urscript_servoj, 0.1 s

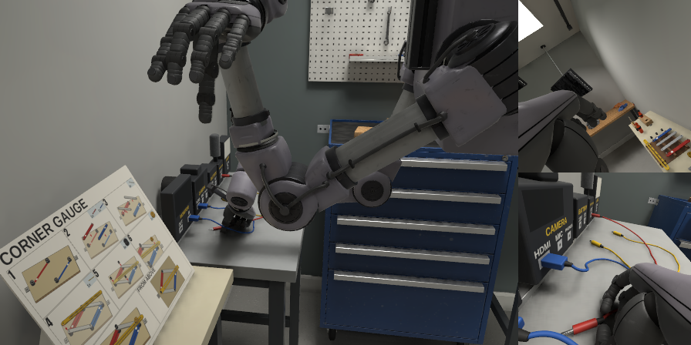R joints 14 -4 87 136 85 -73, 545 -264 -2, 42 -6 -91, -17 -99 -2, 5, tips 16 32 108, 22 61 110, 5 44 74, -11 40 66, -27 38 59. L joints 48 -5 117 -81 -107 19, 408 406 497, 12 51 -85, -6 -85 -52, 96, tips 15 12 123, 26 -105 124, 5 -106 125, -16 -106 122, -40 -102 103. Torso joints 527. Base. Camera 252 862 571, 16 -93 -32, -99 -17 0
servoj([0.2417, -0.0715, 1.5126, 2.3731, 1.4804, -1.2782]) # right
rq_move(242) # right
set_thumb([0.016, 0.032, 0.108]) # right
set_index([0.022, 0.061, 0.110]) # right
set_middle([0.005, 0.044, 0.074]) # right
set_ring([-0.011, 0.040, 0.066]) # right
set_little([-0.027, 0.038, 0.059]) # right
servoj([0.8354, -0.0797, 2.0501, -1.4120, -1.8610, 0.3378]) # left
rq_move(0) # left
set_thumb([0.015, 0.012, 0.123]) # left
set_index([0.026, -0.105, 0.124]) # left
set_middle([0.005, -0.106, 0.125]) # left
set_ring([-0.016, -0.106, 0.122]) # left
set_little([-0.040, -0.102, 0.103]) # left
set_torso([0.527])
set_base([0.000, 0.000, 0.0000])

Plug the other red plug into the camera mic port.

servoj([0.2779, -0.0768, 1.4719, 2.3680, 1.5302, -1.2455]) # right
rq_move(229) # right
set_thumb([0.015, 0.029, 0.109]) # right
set_index([0.022, 0.063, 0.110]) # right
set_little([-0.027, 0.038, 0.060]) # right
servoj([0.8360, -0.0789, 2.0498, -1.4114, -1.8612, 0.3376]) # left
set_base([0.000, 0.000, 0.0001])
